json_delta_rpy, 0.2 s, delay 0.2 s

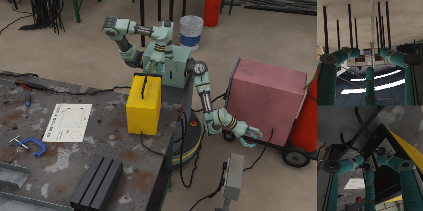R 274 -9 910, 37 -10 -92, 91 22 34, 30, tips 0 -23 147, 20 11 147, -20 11 147. L 430 605 730, -3 86 -51, -90 -25 -37, 44, tips 0 30 147, 26 -15 146, -26 -15 147. Camera 1711 428 2003, -72 -20 -66, -28 96 1

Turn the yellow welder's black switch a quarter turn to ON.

{"right": {"position": {"x": -1.2, "y": 4.2, "z": -9.2}, "rotation": {"roll": -3.1, "pitch": -0.1, "yaw": -0.2}}}
